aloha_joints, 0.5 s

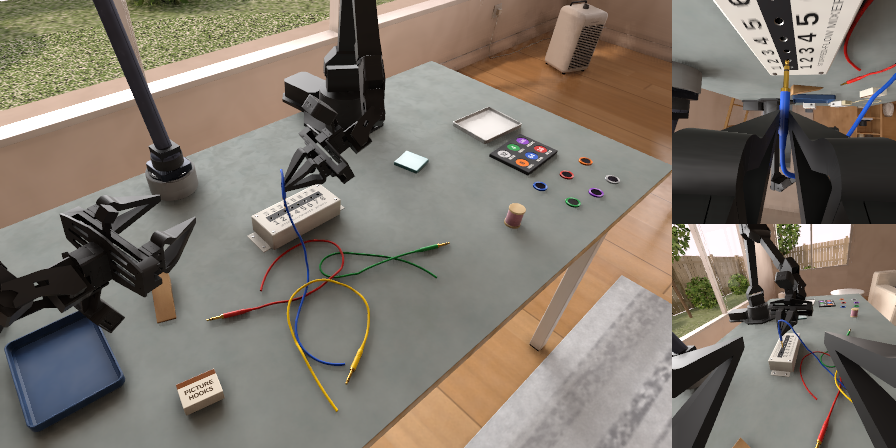R joints 20 3 125 92 77 56, 321 -162 978, -15 98 -12, 99 14 -6, 66. L joints 38 13 124 86 57 -131, 265 90 860, -26 -86 -44, 96 -30 2, 7. Camera 797 -364 1395, -50 55 -67, 73 68 2
[0.671, 0.219, 2.167, 1.499, 0.989, -2.295, 0.10, 0.354, 0.045, 2.184, 1.604, 1.336, 0.982, 1.00]

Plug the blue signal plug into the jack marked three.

[0.669, 0.257, 2.168, 1.514, 0.996, -2.322, 0.00, 0.354, 0.045, 2.184, 1.604, 1.336, 0.982, 1.00]
